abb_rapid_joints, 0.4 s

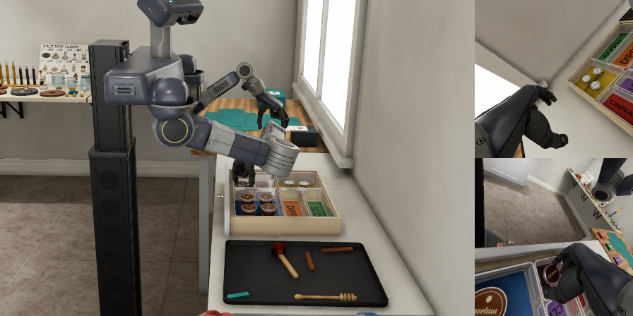R joints -11 71 -89 72 103 -63 -60, 287 198 836, 0 0 -100, -71 71 0, 29, tips 15 16 124, 15 77 125, 6 43 74, -10 40 66, -22 39 59. L joints 93 62 -58 106 77 -90 -15, 397 421 982, 0 0 -100, -97 26 0, 70, tips 15 -4 124, 24 -89 126, 6 -89 125, -10 -40 66, -21 -39 60. Torso joints 541. Base. Camera 211 -1525 1531, 3 94 -33, 100 -2 2
T_ROB_R: MoveAbsJ [-11.5,71.3,-89.3,71.8,103.3,-63.1,-60.1], vmax, fine, tool0;
T_ROB_R: g_MoveTo 29.2;
T_ROB_R: Set_thumb [15.2,16.2,124.5];
T_ROB_R: Set_index [15.1,77.4,125.5];
T_ROB_R: Set_middle [6.3,43.3,73.8];
T_ROB_R: Set_ring [-10.1,40.2,65.7];
T_ROB_R: Set_little [-21.7,38.7,59.2];
T_ROB_L: MoveAbsJ [93.3,61.8,-58.0,105.9,77.2,-89.6,-14.8], vmax, fine, tool0;
T_ROB_L: g_MoveTo 70.5;
T_ROB_L: Set_thumb [15.0,-3.9,124.5];
T_ROB_L: Set_index [24.0,-89.3,125.7];
T_ROB_L: Set_middle [6.3,-89.4,125.3];
T_ROB_L: Set_ring [-9.6,-40.3,66.0];
T_ROB_L: Set_little [-21.4,-39.4,59.5];
Set_torso [541.2];
Set_base [0.0,0.0,0.0];

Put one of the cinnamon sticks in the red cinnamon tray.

T_ROB_R: MoveAbsJ [-7.8,75.7,-86.6,77.4,104.7,-66.7,-55.2], vmax, fine, tool0;
T_ROB_R: g_MoveTo 30.8;
T_ROB_R: Set_thumb [15.3,14.2,124.5];
T_ROB_R: Set_index [15.1,79.5,125.5];
T_ROB_R: Set_middle [6.3,43.3,73.9];
T_ROB_R: Set_little [-21.5,38.7,59.4];
T_ROB_L: MoveAbsJ [93.2,61.8,-57.9,106.0,77.2,-89.7,-14.7], vmax, fine, tool0;
T_ROB_L: g_MoveTo 70.6;
T_ROB_L: Set_thumb [15.1,-3.8,124.4];
T_ROB_L: Set_index [24.0,-89.5,125.7];
T_ROB_L: Set_middle [6.2,-89.9,125.2];
T_ROB_L: Set_ring [-9.7,-40.4,66.2];
T_ROB_L: Set_little [-21.2,-39.4,59.5];
Set_base [-0.2,0.1,0.0];
